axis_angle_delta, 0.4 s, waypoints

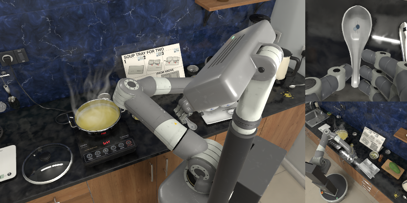R 394 -362 87, 23 -8 -97, 30 96 -1, 10, tips 0 -18 176, 30 17 178, 0 15 178, -30 16 179. Base. Camera -147 517 1086, 50 -56 -66, -75 -66 -1

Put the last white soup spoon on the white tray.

position: -2.3 -4.2 1.1; rotation: 0.02 0.09 1.00 27.5; gripper: 0.0; thumb: 0.0 1.1 -0.4; index: 0.0 -0.7 -0.2; middle: 0.0 -0.5 -0.2; ring: 0.0 -0.7 -0.2
base: 0.0 0.0 -0.1
